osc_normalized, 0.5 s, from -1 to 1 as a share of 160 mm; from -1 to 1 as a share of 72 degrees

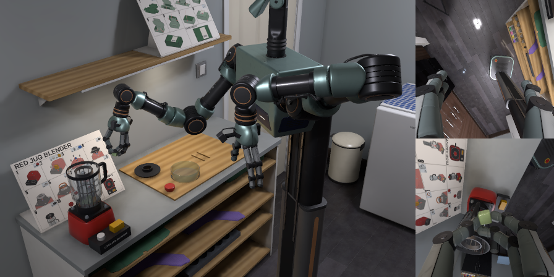R 598 -274 311, 29 12 -95, -70 70 -13, 5, tips 0 -16 145, 12 17 146, -12 -6 136. L 314 326 506, 0 0 -100, 0 -100 0, 126, tips 0 75 145, 12 -74 147, -12 -74 147. Base. Camera 772 1291 1158, -30 -83 -46, -94 35 -2

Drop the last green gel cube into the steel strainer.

[0.505, 0.237, 0.134, 0.028, -0.026, 0.017, 1.00, 0.000, 0.000, 0.000, 0.000, 0.000, 0.000, 0.000, 0.000, 0.000, 0.000, 0.000, 0.000, 0.000, 0.000, 0.000, -1.00, 0.000, 0.000, 0.000, 0.000, 0.000, 0.000, 0.000, 0.000, 0.000, 0.000, 0.000, 0.000]
